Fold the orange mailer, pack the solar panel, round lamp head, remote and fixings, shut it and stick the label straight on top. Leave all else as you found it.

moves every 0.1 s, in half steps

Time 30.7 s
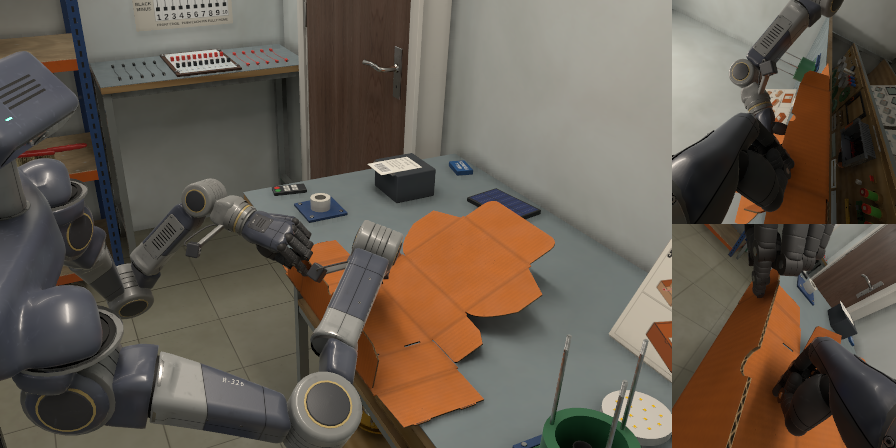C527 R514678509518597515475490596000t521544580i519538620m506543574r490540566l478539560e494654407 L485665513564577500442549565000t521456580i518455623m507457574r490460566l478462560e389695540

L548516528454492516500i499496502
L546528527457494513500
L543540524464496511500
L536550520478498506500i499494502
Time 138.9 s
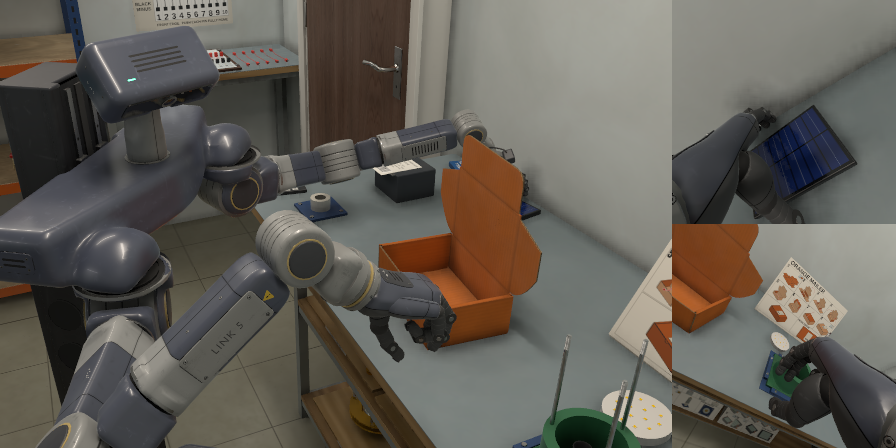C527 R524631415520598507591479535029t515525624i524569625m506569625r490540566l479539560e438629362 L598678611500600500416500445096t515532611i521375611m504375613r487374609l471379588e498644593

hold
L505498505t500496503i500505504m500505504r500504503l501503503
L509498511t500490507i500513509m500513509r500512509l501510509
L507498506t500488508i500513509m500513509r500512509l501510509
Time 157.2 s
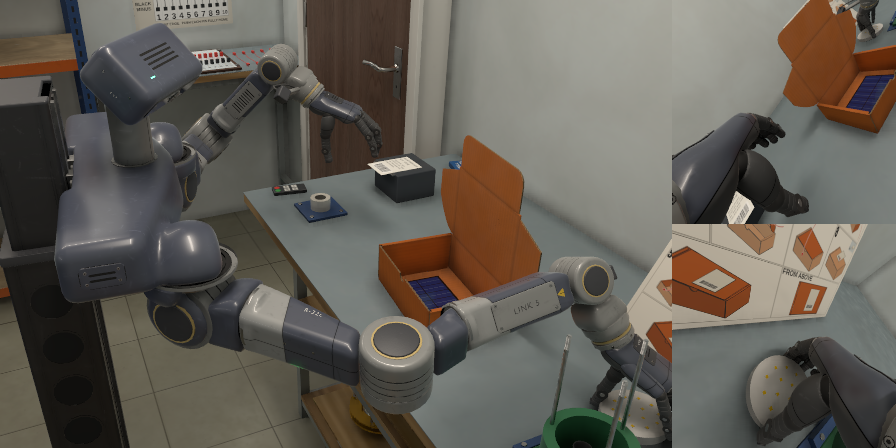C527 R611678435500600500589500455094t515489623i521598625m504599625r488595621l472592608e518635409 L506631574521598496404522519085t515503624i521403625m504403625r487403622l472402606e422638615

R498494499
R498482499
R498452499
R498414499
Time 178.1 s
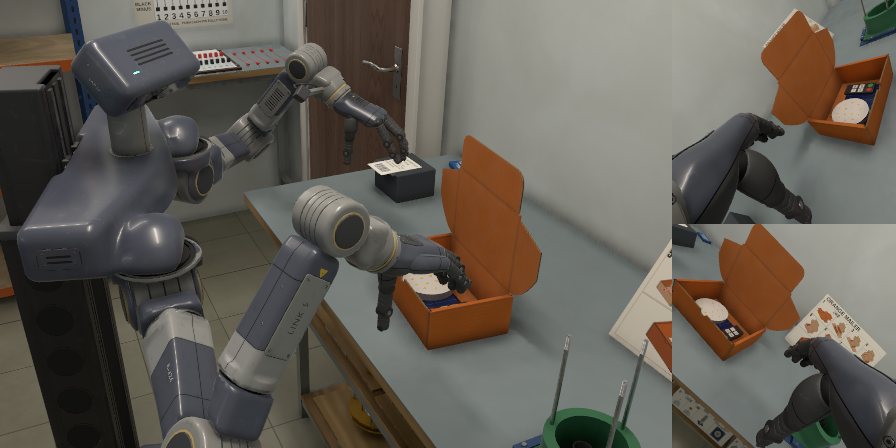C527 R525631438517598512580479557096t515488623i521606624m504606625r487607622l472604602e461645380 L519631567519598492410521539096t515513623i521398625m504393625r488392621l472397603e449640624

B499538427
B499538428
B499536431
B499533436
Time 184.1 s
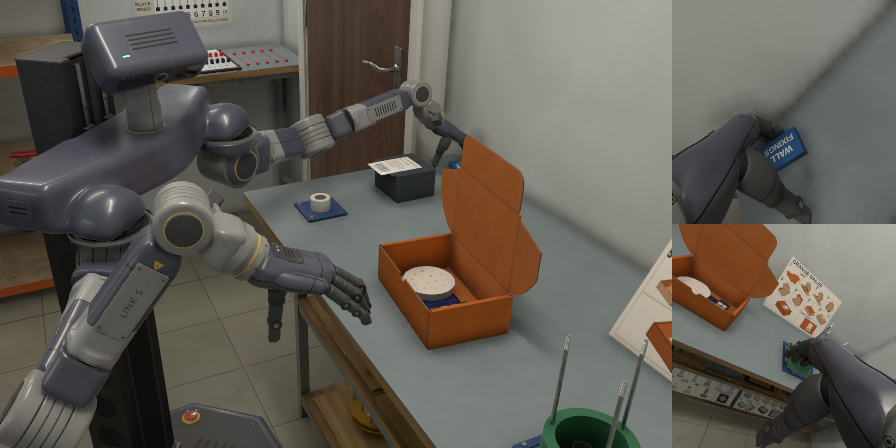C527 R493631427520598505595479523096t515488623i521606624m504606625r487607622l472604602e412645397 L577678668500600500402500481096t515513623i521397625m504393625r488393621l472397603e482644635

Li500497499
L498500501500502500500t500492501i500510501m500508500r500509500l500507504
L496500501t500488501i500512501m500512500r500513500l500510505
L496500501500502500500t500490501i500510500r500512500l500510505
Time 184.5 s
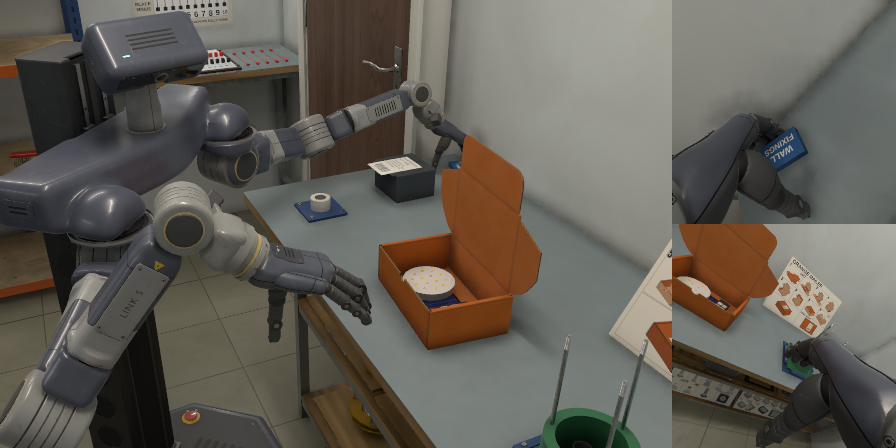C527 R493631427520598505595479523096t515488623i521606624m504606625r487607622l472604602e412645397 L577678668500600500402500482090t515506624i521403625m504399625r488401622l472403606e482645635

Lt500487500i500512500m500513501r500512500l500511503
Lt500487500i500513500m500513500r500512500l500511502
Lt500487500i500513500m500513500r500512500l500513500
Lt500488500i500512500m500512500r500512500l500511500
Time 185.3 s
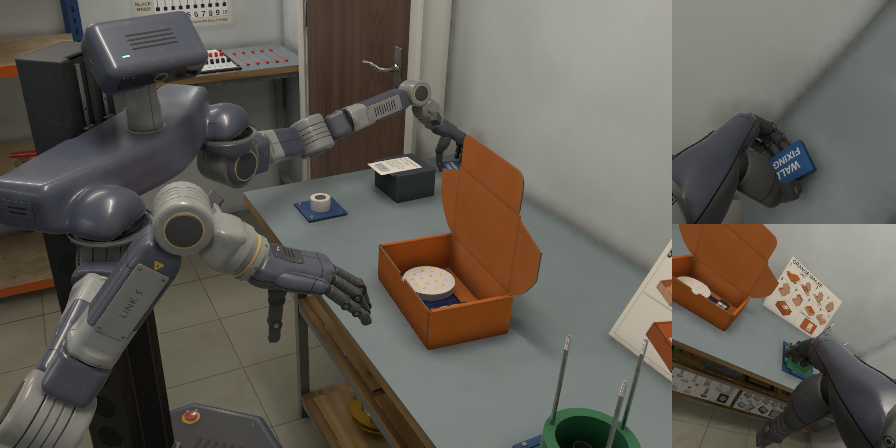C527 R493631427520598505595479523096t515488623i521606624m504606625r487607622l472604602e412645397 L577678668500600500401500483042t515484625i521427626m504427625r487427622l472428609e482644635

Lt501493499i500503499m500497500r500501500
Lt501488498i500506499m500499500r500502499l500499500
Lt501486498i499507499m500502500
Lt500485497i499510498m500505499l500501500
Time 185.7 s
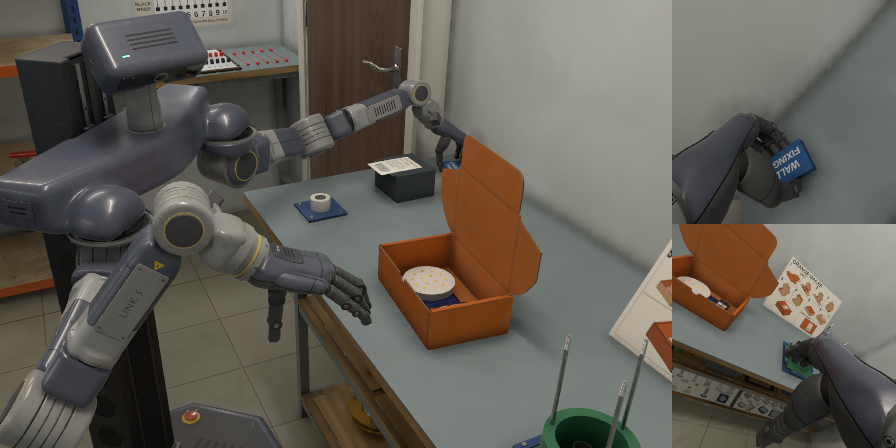C527 R493631427520598505595479523096t515488623i521606624m504606625r487607622l472604602e412645397 L577678668500600500401500483041t515482624i521427625m504425625r487427622l472428609e482644635

Ll500503500
L498502499i500511498
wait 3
L498496499
L498484499
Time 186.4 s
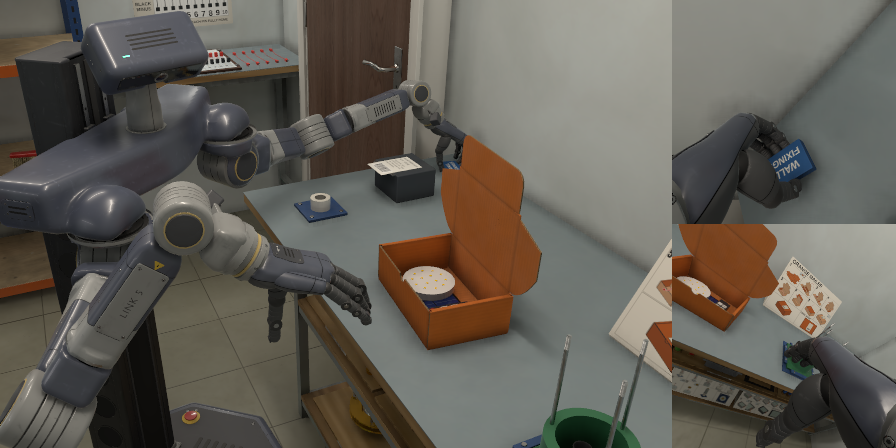C527 R493631427520598505595479523096t515488623i521606624m504606625r487607622l472604602e412645397 L577678668500600500402500483040t515482624i521427625m504426625r487427621l472431609e482644635

L498454499e508466502
L499414498
L497414497
L497456497
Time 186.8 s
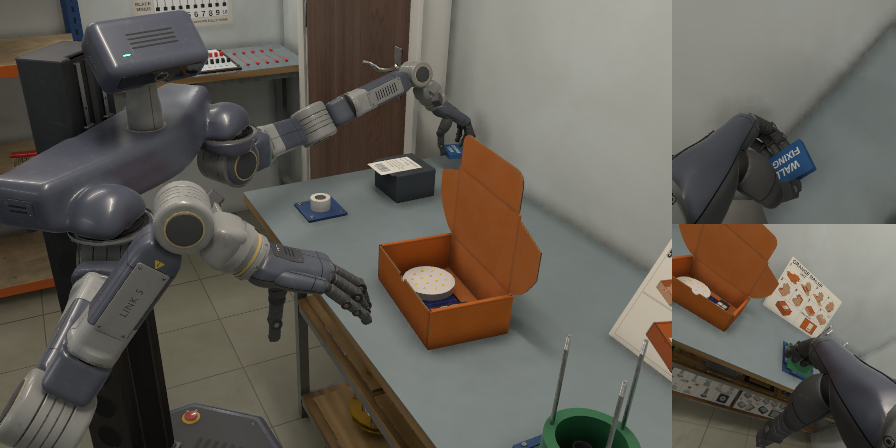C527 R493631427520598505595479523096t515488623i521606624m504606625r487607622l472604602e412645397 L577664668500600500401500483040t515482624i521428625m504427625r487427621l472431609e484636635

hold
L499500502
hold
hold
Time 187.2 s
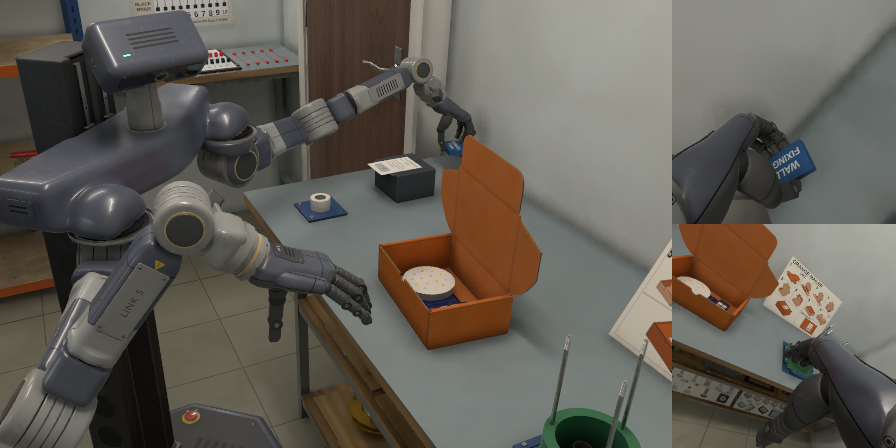C527 R493631427520598505595479523096t515488623i521606624m504606625r487607622l472604602e412645397 L577663668500600500401500483040t515482624i521428625m504427625r487427621l472431609e484635634

hold
hold
L497498495
hold
hold
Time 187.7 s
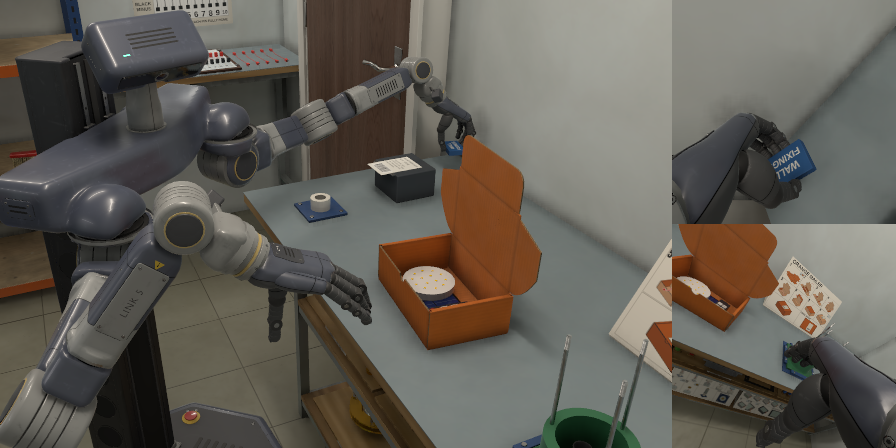C527 R493631427520598505595479523096t515488623i521606624m504606625r487607622l472604602e412645397 L577663667500600500401500483040t515482624i521428625m504427625r487427621l472431609e484635634

hold
L485464479
L472436457
L457446436500498500500e455500527
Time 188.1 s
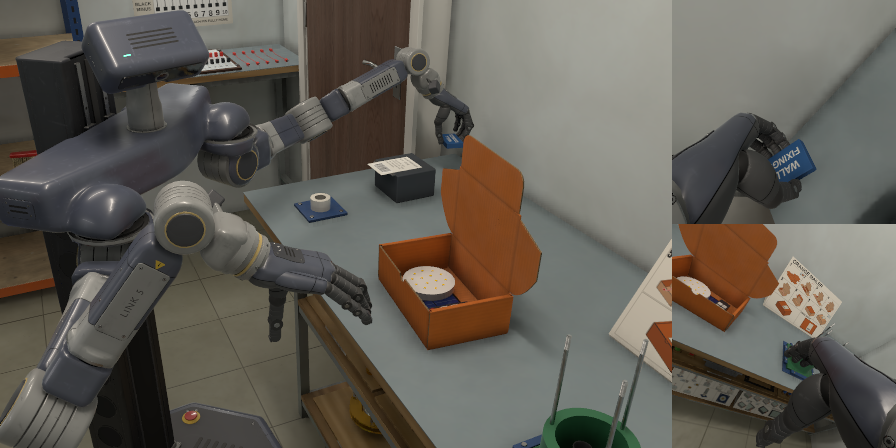C527 R493631427520598505595479523096t515488623i521606624m504606625r487607622l472604602e412645397 L573655661501600500402501482040t515482624i521428625m504427625r487427621l472431609e480635637

L449474422
L442490409498498501500
L437494398498498501500t499485498m500502500
L432492392498498499500e454520516
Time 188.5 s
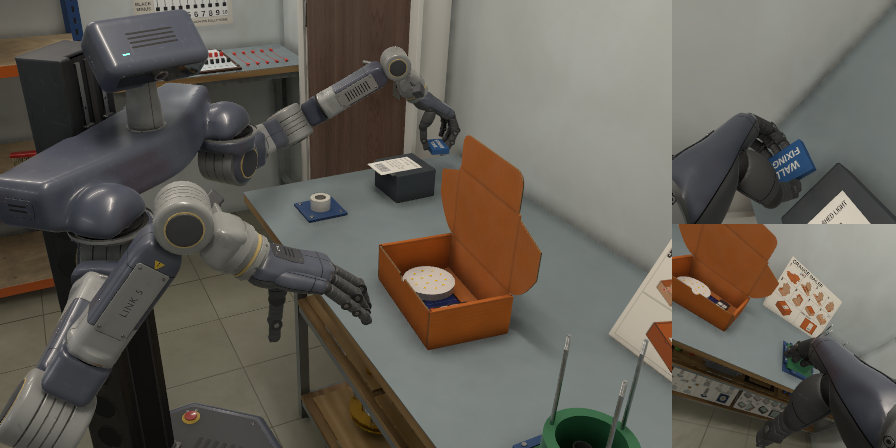C527 R493631427520598505595479523096t515488623i521606624m504606625r487607622l472604602e412645397 L560653640501600500402501481041t514483624i521428625m504426625r487427621l472431609e469640642

L430492392498498499500e466510511
L430492392499498502500e478508506
L433492390499496502500e489500503
L433494390e498494501
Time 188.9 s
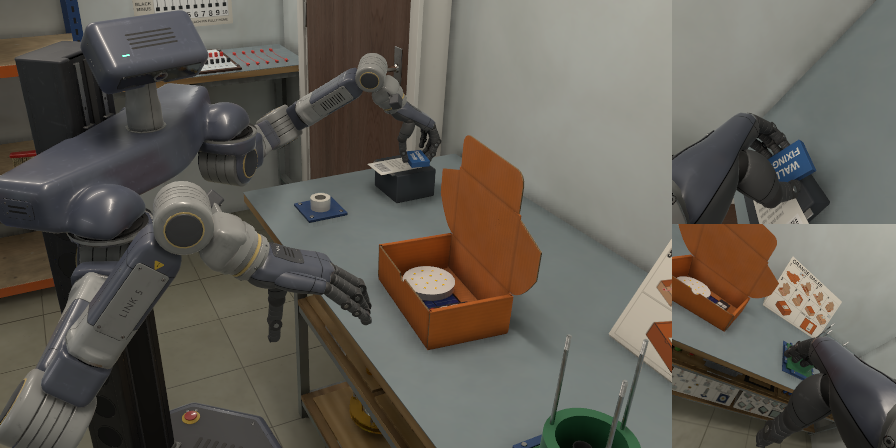C527 R493631427520598505595479523096t515488623i521606624m504606625r487607622l472604602e412645397 L545651616501600501402501478041t514483624i521428625m504426625r487427621l472431609e462642644

L432492392498498501500e506492500
L432492392498498501500e518482497
L433492390498498501500e518450497
L435490391498498501500t502484497i500509498e511414497
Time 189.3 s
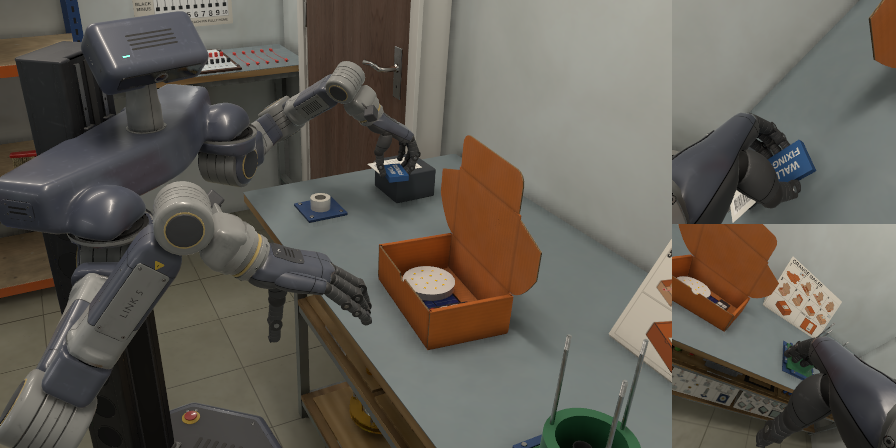C527 R493631427520598505595479523096t515488623i521606624m504606625r487607622l472604602e412645397 L530650593501600500403501476041t514483624i521428625m504426625r487427621l472431609e464637644

L437492389499498502500e513386489
L456496388499496502500e563418467
L484496386e627482437
L513498383498498501500e658522409
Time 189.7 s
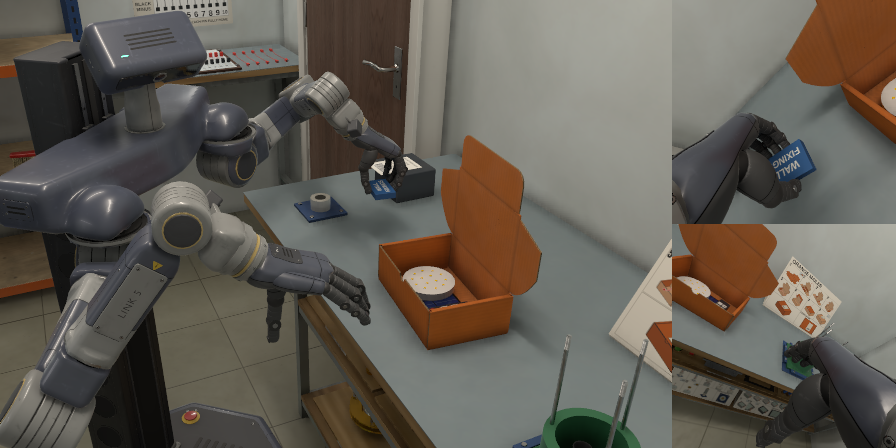C527 R493631427520598505595479523096t515488623i521606624m504606625r487607622l472604602e412645397 L523649568501600500403501474040t515482624i521427625m504426625r487427621l472431609e478621637

L536500383e644522390
L543500381499498502500e612496386
L543500381500496500500e581468387
L542500383e558460396
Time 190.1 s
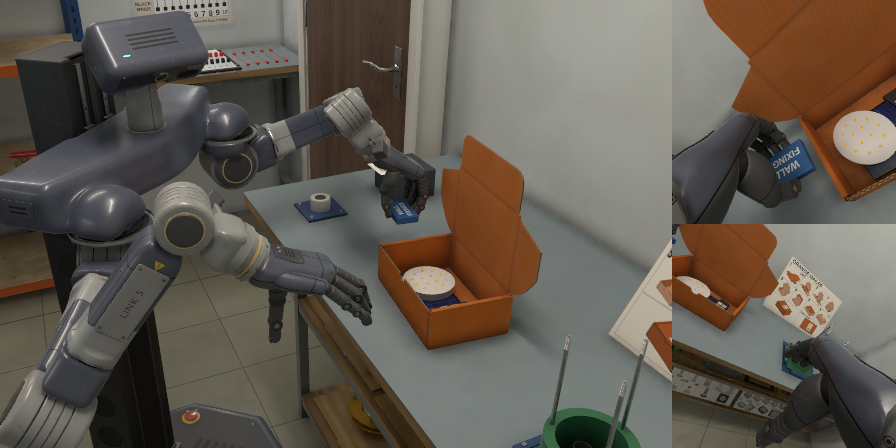C527 R493631427520598505595479523096t515488623i521606624m504606625r487607622l472604602e412645397 L533649541500600500404500471040t515482624i521427625m504426625r487427621l472431609e504621612

L544500384498498499500e541452397
L541504395498498499500e526452405
L536510413499498498500e516466417
L529520441e513492444
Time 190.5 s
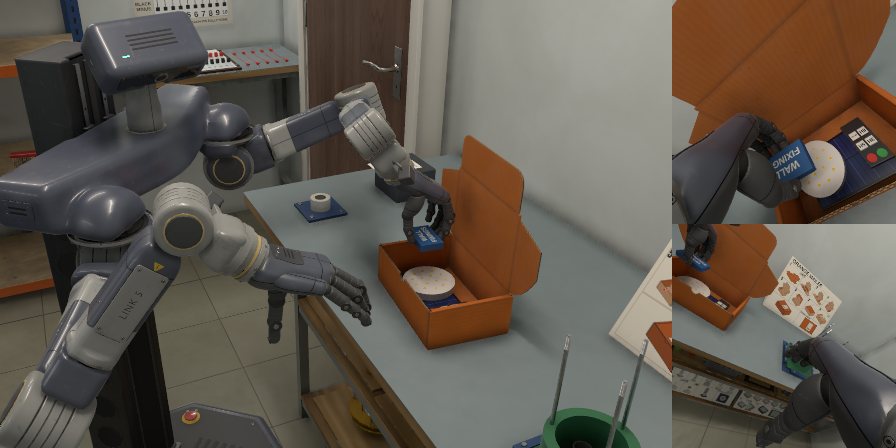C527 R493631427520598505595479523096t515488623i521606624m504606625r487607622l472604602e412645397 L542651519500600500405500470040t515482624i521427625m504426625r487427621l472431609e511612591

L518532474
L507550496
L502566501
L499566502e506530502
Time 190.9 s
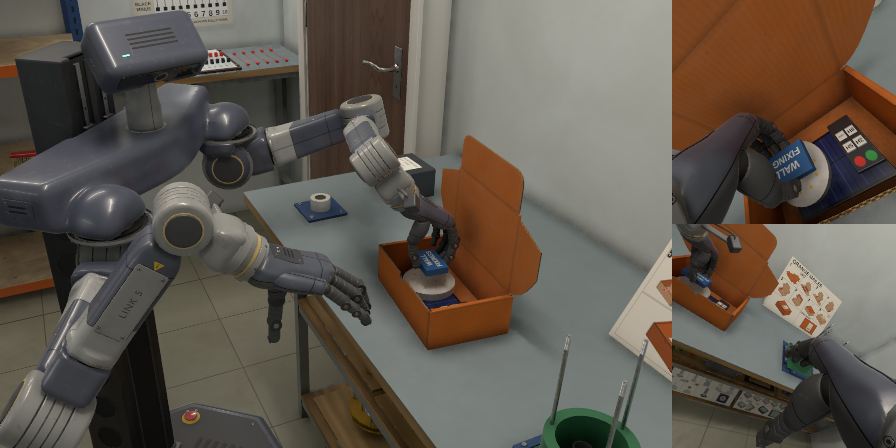C527 R493631427520598505595479523096t515488623i521606624m504606625r487607622l472604602e412645397 L543664517500600500405500470040t515482624i521427625m504426625r487427621l472431609e513617588

L499552502500500500500
L499530502
hold
L497500503
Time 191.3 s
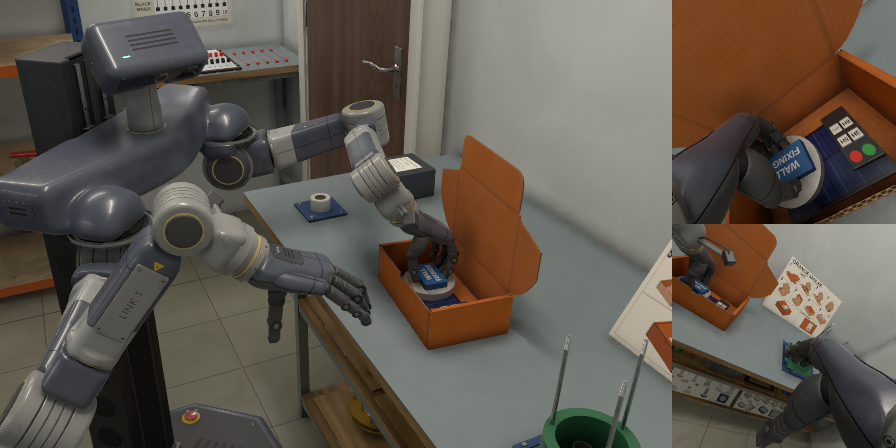C527 R493631427520598505595479523096t515488623i521606624m504606625r487607622l472604602e412645397 L544670517500600500405500470040t515482624i521427625m504426625r487427621l472431609e513620588

hold
hold
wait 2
L501500504
hold
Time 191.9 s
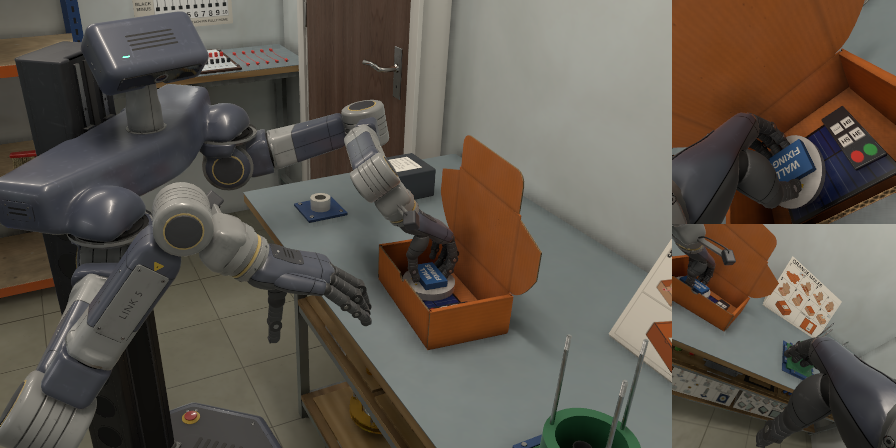C527 R493631427520598505595479523096t515488623i521606624m504606625r487607622l472604602e412645397 L544669517500600500405500470040t515482624i521427625m504426625r487427621l472431609e513620588

hold
Lt500486498i499510498r501502500
Lt500493499i500505499m500501499r500501500
Lt500501500i500499500m500499500r499500500
Lt500501500i500498500m500498500r500498500l500498500
Lt500502500i500497500m500497500r500497500l500496500
Lt500503500i500496500m500496500r500496500l500495500
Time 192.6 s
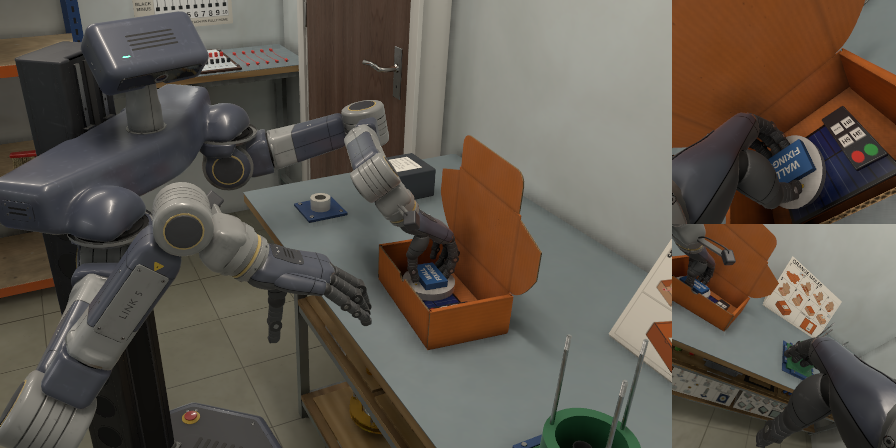C527 R493631427520598505595479523096t515488623i521606624m504606625r487607622l472604602e412645397 L544670518500600500405500470045t515484624i521425625m504424625r487425622l472429609e513620588

Lt500508500i500491500m500492500r500491500l500487500
Lt500509500i500489500m500490500r500489500l500484500
Lt500506500i500492500
hold
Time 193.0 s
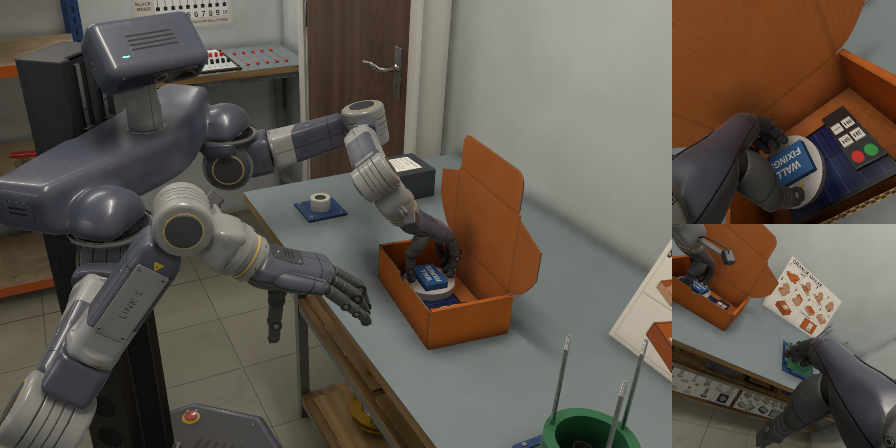C527 R493631427520598505595479523096t515488623i521606624m504606625r487607622l472604602e412645397 L544670518500600500405500470064t514493624i521414626m504414625r487414622l472412609e513620588

hold
hold
hold
L498484501
L496458501
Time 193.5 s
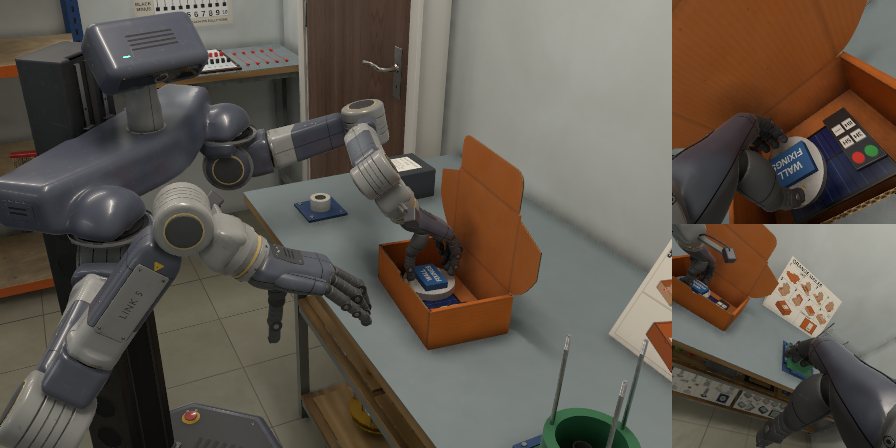C527 R493631427520598505595479523096t515488623i521606624m504606625r487607622l472604602e412645397 L544667518500600500405500470065t515493624i521413626m504413625r487413622l472411609e513620588

L496432501e493464496
L494414500e489452493
L489420516499514498500
L485444539498538493500e482508572
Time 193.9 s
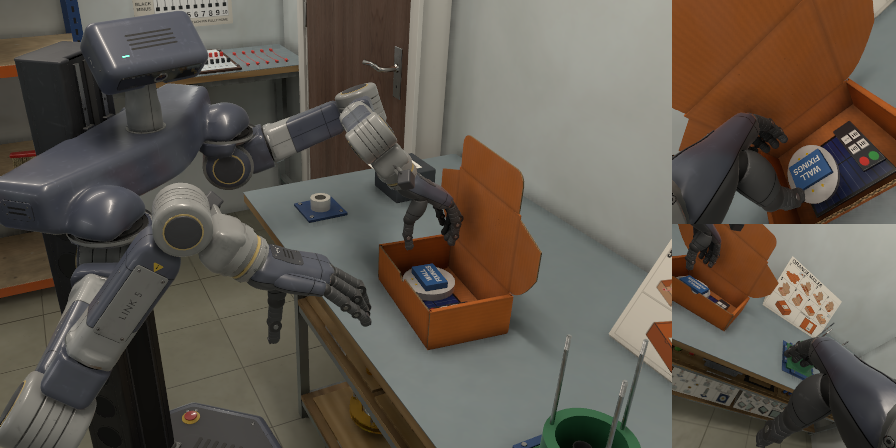C527 R493631427520598505595479523096t515488623i521606624m504606625r487607622l472604602e412645397 L542652518501600499403501474065t515493624i521413626m504413625r487413622l472411609e511612590

L484460558497552489500e478540596
L485462562497556489500e470552602
L486462560497558489500
L484462558497558489500
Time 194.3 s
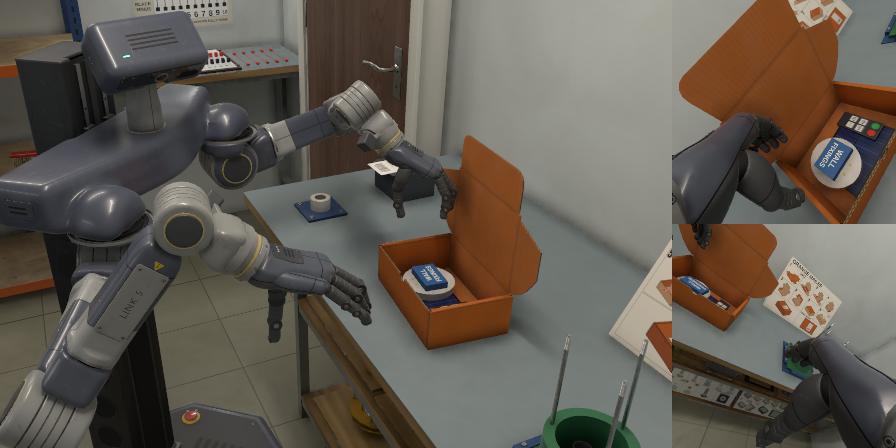C527 R493631427520598505595479523096t515488623i521606624m504606625r487607622l472604602e412645397 L539642532509599495403510521065t515493624i521413626m504413625r487413622l472411609e504621612

L484462558497558489500
L486462558497558489500
L486462558497556489500
L486462558497556489500e461548537
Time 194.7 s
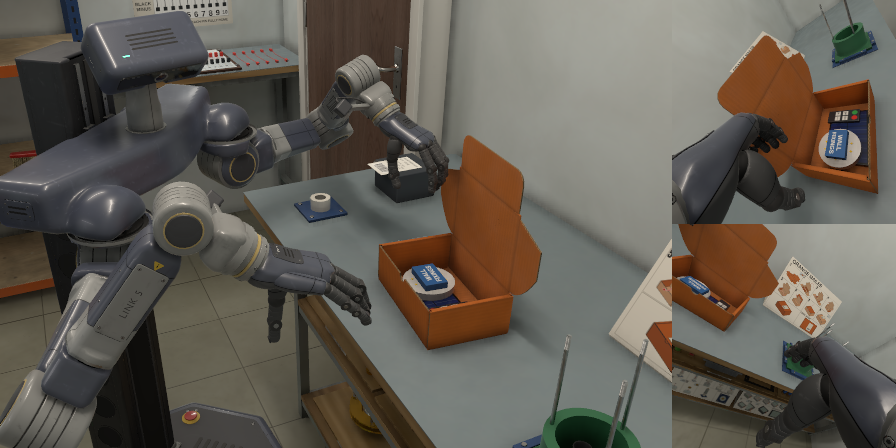C527 R493631427520598505595479523096t515488623i521606624m504606625r487607622l472604602e412645397 L537635543513598488419518556065t515493624i521413626m504413625r487413622l472411609e493634627

L488472542498542491500
L495488519
hold
hold
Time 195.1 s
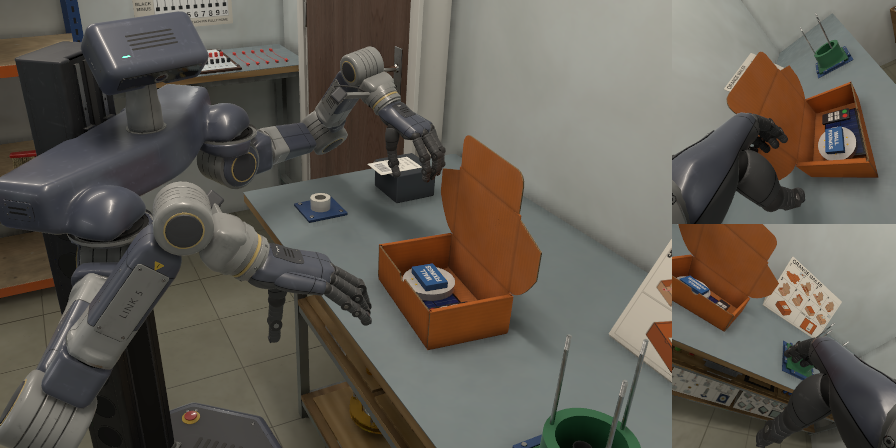C527 R493631427520598505595479523096t515488623i521606624m504606625r487607622l472604602e412645397 L536631549515598484431521570065t515493624i521413626m504413625r487413622l472411609e490639630

hold
hold
B500499501
B500494508
B501485520
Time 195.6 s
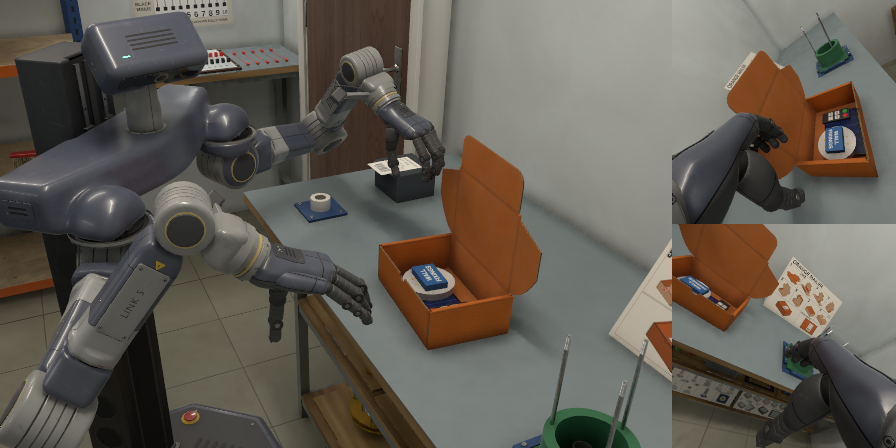C527 R494631427520598505595479524096t515488623i521606624m504606625r487607622l472604602e413645396 L535631549515598485431521569065t515493624i521413626m504413625r487413622l472411609e489638629

L497498497 B502474534
B503465546
B504457556
B505452564
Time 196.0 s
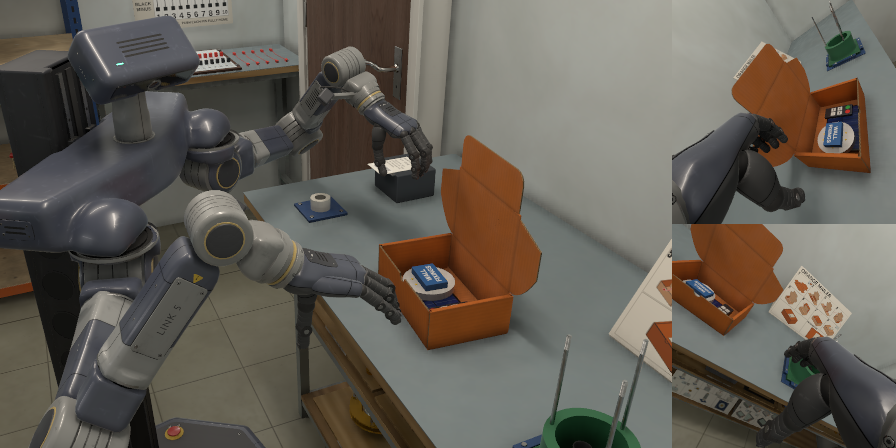C527 R504631425519598508591479536096t515488623i521606624m504606625r487607622l472604602e429645384 L529631552517598487422521559065t515493624i521413626m504413625r487413622l472411609e472638625

B505448570
B506446572
B506446572
B506448570
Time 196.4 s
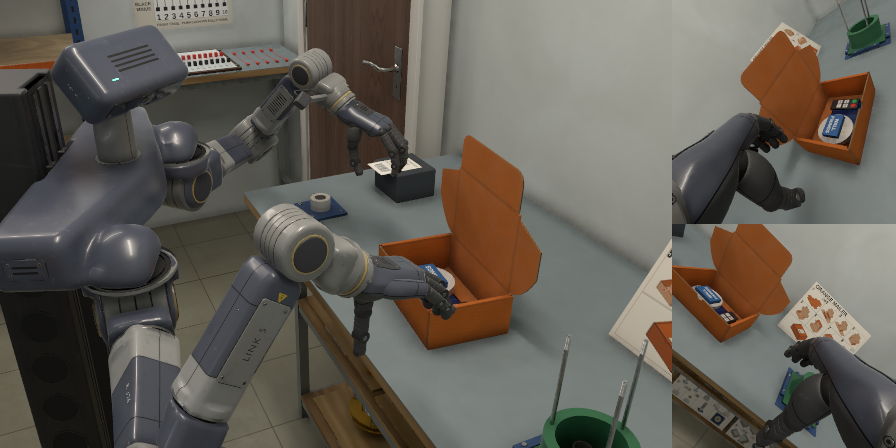C527 R521631425517598512581479555096t515488623i521606624m504606625r487607622l472604602e457645368 L518631554519598491411521540065t515493624i521413626m504413625r487413622l472411609e446638613

B505452565
B504458556
B503465546
B502474535
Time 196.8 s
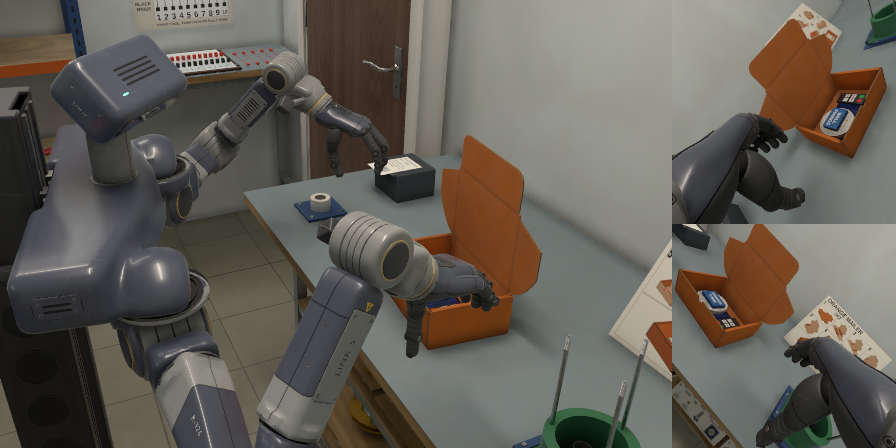C527 R535631427515598515569479569096t515488623i521606624m504606625r487607622l472604602e482645360 L509631553520598494405521524065t515493624i521413626m504413625r487413622l472411609e428638599

B501484522
B500494509
hold
hold
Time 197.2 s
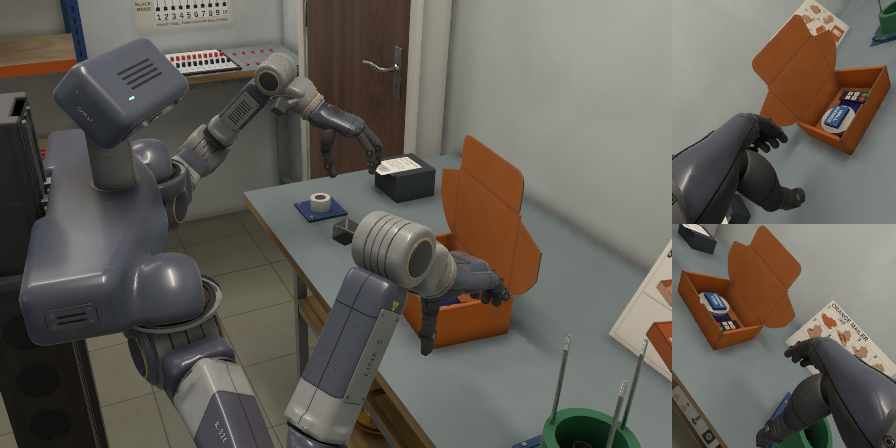C527 R538631429514598515567479572096t515488623i521606624m504606625r487607622l472604602e487645359 L506631554521598495404521520065t515493624i521413626m504413625r487413622l472411609e424639596

hold
hold
R513474545505506495500t500503501i500499501m500497500r500496500l500497502 L517532478503526503500t500504500i500496500m500496500r500496500l500496499
R524446594511512489500t500511501i500491501m500489500r500488500l500491505 L533568461504552507500i500495500l500496498
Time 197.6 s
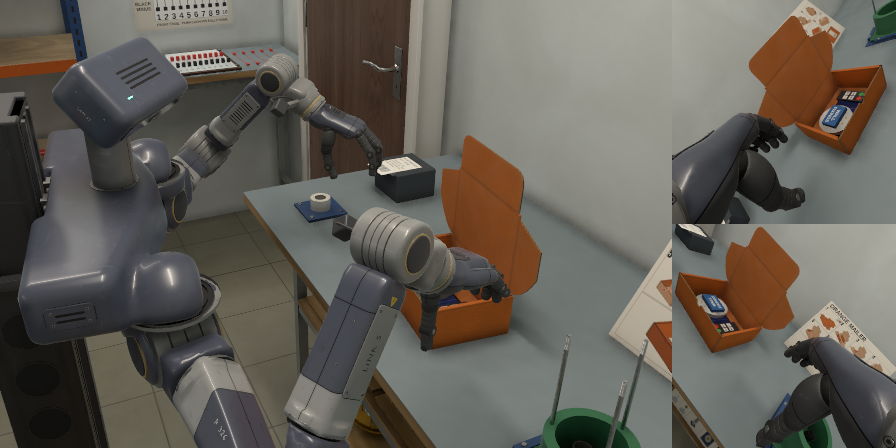C527 R539629432516597517568477570096t515488623i521606624m504606625r487606622l472604603e490643361 L508634551519598495406520528067t515494624i521412626m504412625r487412622l472410609e426641596

R528436611512512487500m500487500r500488500 L545582458504560507500m500496500
R528438609514514487500t500510500i500490500m500487500r500489500l500491504e555430550 L542578460503558505500l500497499
R525438606514514487500t500512500i500487500m500487500r500488500l500491503e550430553 L535572462503548505500r500499500e545538479
R525436604514514487500t500513500i500487500m500488500r500488500l500491502e557446574 L527566468501536502500e532528482
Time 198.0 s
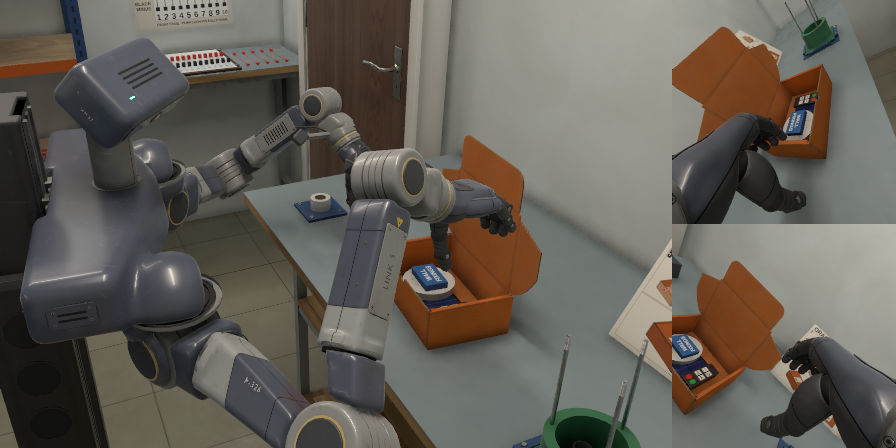C527 R546617454525594522572466561077t515501624i521594625m504591625r487592622l472593608e502628371 L516650543511599491423515562074t514497624i521409626m504409625r487409622l473409609e438651591

R527436607514514487500t500513500i500487500m500488500r500488500l500487501e567468597 L515540481500520500500e518520488
R526440609514514487500t500512500i500487500m500488500r500488500l500488500e562474608
R527442605514514487500t500510500i500488500m500488500r500488500l500489500
R531448600511514489500t500509500i500494500m500495500r500495500l500496500
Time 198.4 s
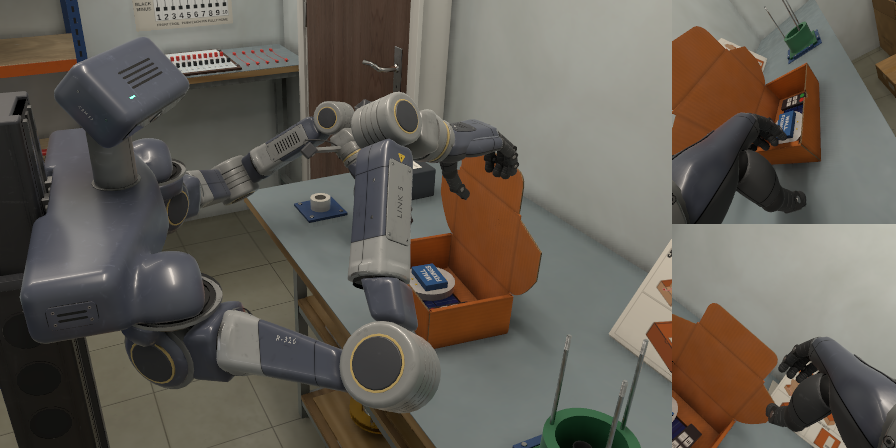C527 R554602482537588529574453548041t515518624i521574625m504573625r487574622l472576609e515619393 L519657540509599490431514571074t514497624i521409626m504408625r487408622l472407608e440654590

R538470589505518495500t500502500i500496500m500496500r500496500l500496500
R547492577501520502500t500503500i500497500
R554508567498524508500t500501500i500499500m500499500
R553518556495524509500t500509498i500496499m500498499
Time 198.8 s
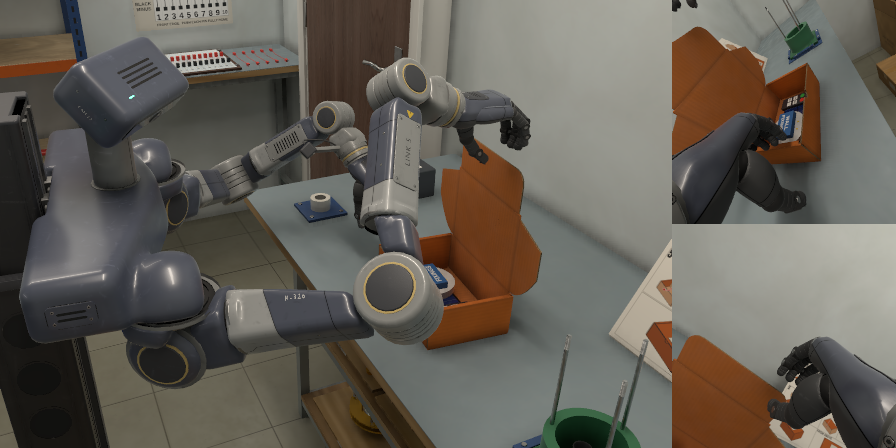C527 R564598500540588524581454536032t515522624i521570625m504570625r487570622l472572609e518611413 L519657540509599490431514571074t514497624i521409626m504408625r487408622l472407608e440654590

R533514532496514505500t500502500i500499500m500499500
R511504507t500508499i500496500m500498500e499494512
Rt500500501i500501500m500500501
Rt500497500i500501500
